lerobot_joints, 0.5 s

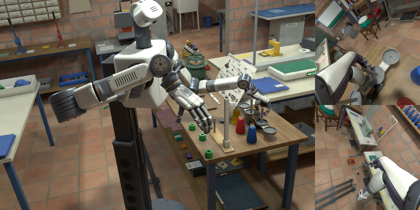R joints 65 110 -39 135 -92 78 -132, 359 -420 476, 0 -1 -100, 96 -29 0, 96, tips 15 -12 123, 21 106 124, 4 106 125, -13 107 122, -28 104 102. L joints 17 30 -9 91 22 -68 17, 596 352 118, 0 -1 -100, -99 -13 0, 17, tips 15 -31 125, 24 -63 126, 6 -63 125, -10 -40 65, -22 -39 58. Torso joints 831. Base. Camera 549 -1262 976, -31 84 -44, 95 30 -10
{"right_j1.pos": 65.4, "right_j2.pos": 109.9, "right_j3.pos": -38.8, "right_j4.pos": 134.7, "right_j5.pos": -91.6, "right_j6.pos": 78.4, "right_j7.pos": -132.0, "right_grip.pos": 100, "right_thumb_x.pos": 15.0, "right_thumb_y.pos": -12.0, "right_thumb_z.pos": 123.1, "right_index_x.pos": 21.1, "right_index_y.pos": 105.7, "right_index_z.pos": 124.2, "right_middle_x.pos": 4.0, "right_middle_y.pos": 106.3, "right_middle_z.pos": 125.3, "right_ring_x.pos": -12.5, "right_ring_y.pos": 106.7, "right_ring_z.pos": 121.6, "right_little_x.pos": -28.1, "right_little_y.pos": 104.4, "right_little_z.pos": 102.2, "left_j1.pos": 17.3, "left_j2.pos": 29.7, "left_j3.pos": -8.7, "left_j4.pos": 91.1, "left_j5.pos": 22.5, "left_j6.pos": -68.0, "left_j7.pos": 16.7, "left_grip.pos": 17, "left_thumb_x.pos": 15.1, "left_thumb_y.pos": -31.1, "left_thumb_z.pos": 124.6, "left_index_x.pos": 23.6, "left_index_y.pos": -62.7, "left_index_z.pos": 125.6, "left_middle_x.pos": 6.0, "left_middle_y.pos": -62.9, "left_middle_z.pos": 125.2, "left_ring_x.pos": -9.6, "left_ring_y.pos": -40.1, "left_ring_z.pos": 65.3, "left_little_x.pos": -21.6, "left_little_y.pos": -39.4, "left_little_z.pos": 58.0, "t1.pos": 830.5, "forward.pos": 0.0, "left.pos": 0.0, "turn_left.pos": 0.0}

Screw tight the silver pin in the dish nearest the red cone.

{"right_j1.pos": 65.3, "right_j2.pos": 109.7, "right_j3.pos": -38.4, "right_j4.pos": 134.7, "right_j5.pos": -91.5, "right_j6.pos": 78.8, "right_j7.pos": -131.9, "right_grip.pos": 100, "right_thumb_x.pos": 14.9, "right_thumb_y.pos": -12.0, "right_thumb_z.pos": 123.1, "right_index_x.pos": 21.1, "right_index_y.pos": 105.6, "right_index_z.pos": 124.2, "right_middle_x.pos": 3.9, "right_middle_y.pos": 106.3, "right_middle_z.pos": 125.3, "right_ring_x.pos": -12.6, "right_ring_y.pos": 106.7, "right_ring_z.pos": 121.6, "right_little_x.pos": -28.2, "right_little_y.pos": 104.3, "right_little_z.pos": 102.2, "left_j1.pos": 27.2, "left_j2.pos": 10.5, "left_j3.pos": -7.4, "left_j4.pos": 80.6, "left_j5.pos": -22.9, "left_j6.pos": -96.7, "left_j7.pos": 71.5, "left_grip.pos": 17, "left_thumb_x.pos": 14.9, "left_thumb_y.pos": -31.0, "left_thumb_z.pos": 124.7, "left_index_x.pos": 23.6, "left_index_y.pos": -62.7, "left_index_z.pos": 125.6, "left_middle_x.pos": 6.0, "left_middle_y.pos": -63.6, "left_middle_z.pos": 125.0, "left_ring_x.pos": -9.6, "left_ring_y.pos": -40.1, "left_ring_z.pos": 65.7, "left_little_x.pos": -21.2, "left_little_y.pos": -39.3, "left_little_z.pos": 59.4, "t1.pos": 829.5, "forward.pos": -0.2, "left.pos": 0.2, "turn_left.pos": 0.0}
